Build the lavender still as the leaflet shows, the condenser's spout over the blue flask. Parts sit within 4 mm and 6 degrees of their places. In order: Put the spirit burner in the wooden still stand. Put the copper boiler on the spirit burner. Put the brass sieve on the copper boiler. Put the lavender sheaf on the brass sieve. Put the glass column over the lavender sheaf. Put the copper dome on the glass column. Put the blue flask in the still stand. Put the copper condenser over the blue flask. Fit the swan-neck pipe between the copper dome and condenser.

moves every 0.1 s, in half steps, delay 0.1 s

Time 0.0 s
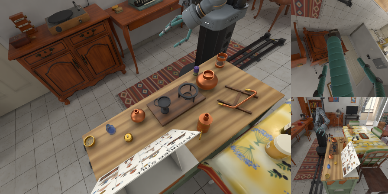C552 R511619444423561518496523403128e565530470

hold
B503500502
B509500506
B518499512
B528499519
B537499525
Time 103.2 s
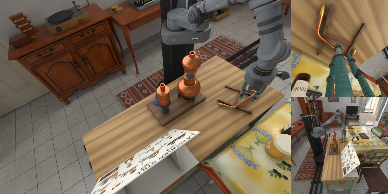C552 R605669360510599506451500587039e581554394

R502528502
R502524500
R500512500
hold
hold
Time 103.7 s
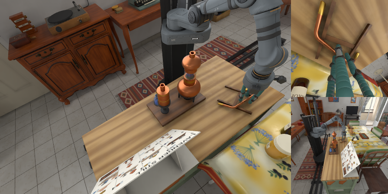C552 R606674360510599506451500587036e583558392

hold
R502500500500500500464
hold
R500500500
hold
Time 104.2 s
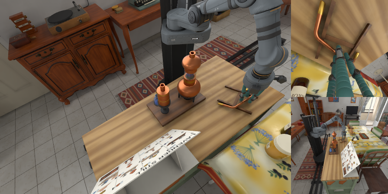C552 R606674360510599505451500587022e583558393

hold
hold
hold
hold
R500496500
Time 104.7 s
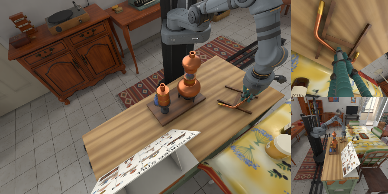C552 R606674360510599506451500587018e583558393

R500478500
R498456498500500498500
R489440496497502496500
R479432488495502495500
R463428479490502490500
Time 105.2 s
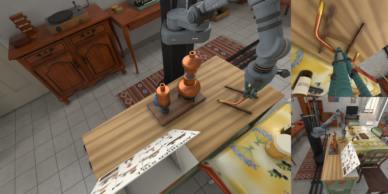C552 R604664359512599503452503587017e580552396

R447426470487504486500
R438426466484504483500e435454532
R436428464484504483500
R438428468484504483500
R437428470484504483500
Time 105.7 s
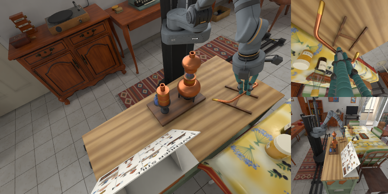C552 R589644351526596488456523587017e564538405

R432428475482506481500
R429428482482506481500
R427430491482504481500
R426432499482504481500
R424434505482504481500
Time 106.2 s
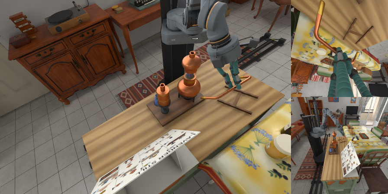C552 R570624347541586470467545583017e547529417

R425436511482504481500
R424438516481504479500
R423440522481504479500
R421440524481504479500
R424444526479504478500
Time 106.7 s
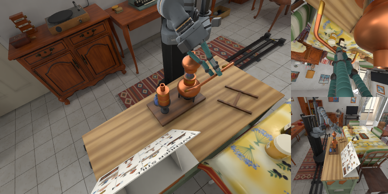C552 R548606351554570453481565574017e534525430

R428452527477506476500
R432456528476506474500
R439462529476504474500
R442466526477504476500
R444468526479504476500
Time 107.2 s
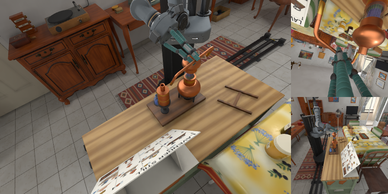C552 R530593359563544436502582557017e520525436

R446470527478504474500
R446472527476506474500e421508485
R450480526477506478500e425514481
R467504517485502485500e427520480
R480524510492500489500e434524479
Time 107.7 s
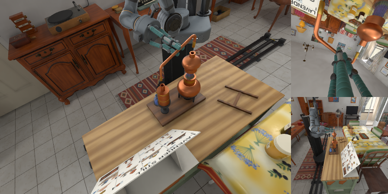C552 R516586366565514425523590538017e500527435

R491520506
R500508502500500500500
hold
hold
R507510496
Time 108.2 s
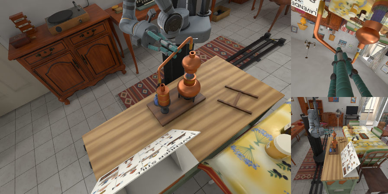C552 R514590368565510425526590535017e491530432

R515520495502502502500
R514522497e504506491
R504518499e498510490
R500520500e490512492
R498520500e488512492
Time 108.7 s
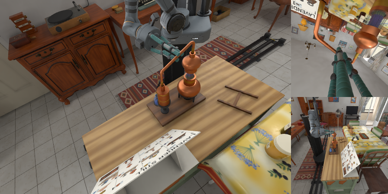C552 R516594367565511425526590536017e491532430

R498518500e489510494
R502518500e491510494
hold
R500504500500500502500
hold
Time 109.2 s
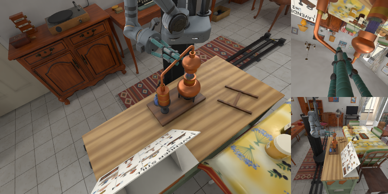C552 R516598367565512425526590536017e488534428

hold
R500500500500500500527
hold
hold
hold
hold
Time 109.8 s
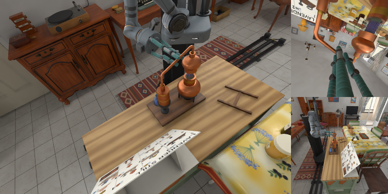C552 R516598367565511425526590536033e488535428

hold
hold
hold
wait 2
R487500515500500500540
R474500532500500500540e490500522
